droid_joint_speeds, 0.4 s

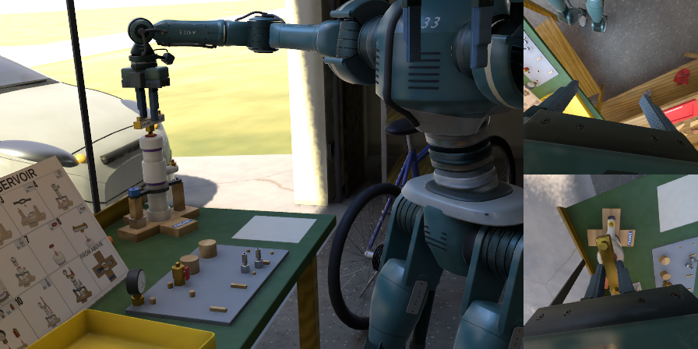R joints 102 81 -97 66 -91 95 127, 401 -632 292, 1 -1 -100, -61 80 -1, 21. L joints 144 68 -103 119 -53 112 -124, 300 292 482, 0 0 -100, 0 100 0, 110. Torso joints 464. Base. Camera 932 961 579, -45 -85 -26, -88 48 -6

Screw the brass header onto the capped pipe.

[-0.08, -0.01, -0.02, -0.03, 0.05, -0.08, -0.02, 1.00, 0.00, -0.02, 0.00, -0.01, 0.00, -0.01, 0.00, 0.00, 0.000, 0.000, 0.000, 0.000]
